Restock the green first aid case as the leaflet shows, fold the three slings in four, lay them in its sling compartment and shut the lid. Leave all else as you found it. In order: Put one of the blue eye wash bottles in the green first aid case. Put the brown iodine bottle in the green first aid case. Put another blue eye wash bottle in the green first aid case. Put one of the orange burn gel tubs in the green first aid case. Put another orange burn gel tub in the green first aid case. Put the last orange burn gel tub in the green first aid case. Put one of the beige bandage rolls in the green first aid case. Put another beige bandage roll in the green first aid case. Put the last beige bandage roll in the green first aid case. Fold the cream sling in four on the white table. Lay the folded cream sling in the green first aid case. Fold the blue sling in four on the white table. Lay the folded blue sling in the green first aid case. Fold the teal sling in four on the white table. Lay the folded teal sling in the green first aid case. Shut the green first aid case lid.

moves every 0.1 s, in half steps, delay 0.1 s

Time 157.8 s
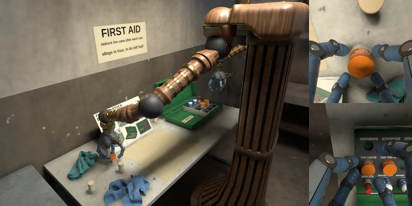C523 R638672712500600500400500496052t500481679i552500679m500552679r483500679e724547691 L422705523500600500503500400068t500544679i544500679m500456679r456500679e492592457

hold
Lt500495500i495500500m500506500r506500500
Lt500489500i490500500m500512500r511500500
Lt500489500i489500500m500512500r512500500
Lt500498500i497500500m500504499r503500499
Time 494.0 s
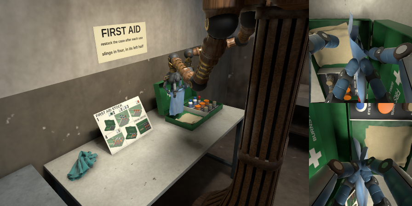C523 R558651686490599499505499400000t500492678i510502678m499511680r488498676e666556672 L530651655499599510400500495017t500535679i567500679m514498670r500511672e560597548

hold
hold
hold
hold
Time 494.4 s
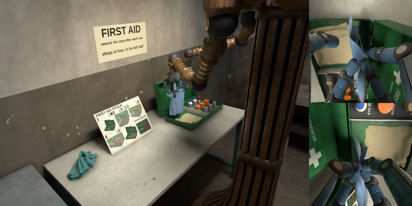C523 R558651686490599499505499400000t500492678i510502678m499511680r488498676e666556672 L530651655499599510400500495017t500535679i567500679m514498670r500511672e560597548

R501498499 L500502497
R501500501 L501506501
R499504504 L501512507
R499506507501500501500 L501518510
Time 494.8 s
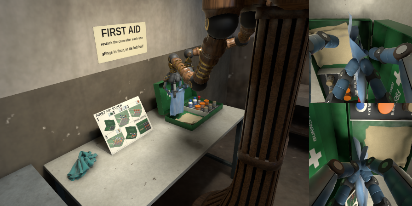C523 R558651686490599499505500400000t500492678i510502678m499511680r488498676e666556672 L530652655499600510400500495017t500535679i567500679m514498670r500511672e560597548

R499508510 L503526511
R500510511501500501500 L503528514501500501500
R499512510 L503528514
R499514507501500501500 L504528513504500501500m486518486
